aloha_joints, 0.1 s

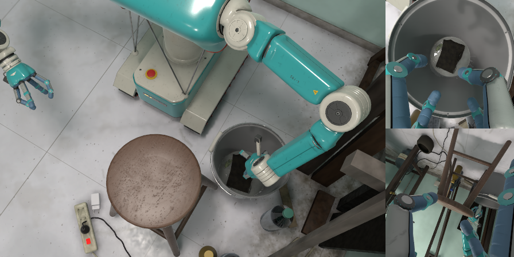R joints 58 84 -51 116 119 -26 -127, 522 -211 486, 28 77 -56, -86 47 21, 50, tips 0 -31 123, 94 0 110, 0 32 123, -92 0 112. L joints 76 100 -101 112 102 -47 7, 321 464 336, -27 -17 -95, -95 21 23, 39, tips 0 24 123, 48 0 123, 0 -28 123, -48 0 123. Torso joints 25. Camera 683 437 1586, -28 -16 -95, -50 86 0
[1.326, 1.741, -1.754, 1.949, 1.786, -0.818, 0.120, 0.31, 0.000, 0.024, 0.123, 0.048, 0.000, 0.123, 0.000, -0.028, 0.123, -0.048, 0.000, 0.123, 1.005, 1.460, -0.884, 2.025, 2.069, -0.455, -2.224, 0.39, 0.000, -0.031, 0.123, 0.094, 0.000, 0.110, 0.000, 0.032, 0.123, -0.092, 0.000, 0.112, 0.025]

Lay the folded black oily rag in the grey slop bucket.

done
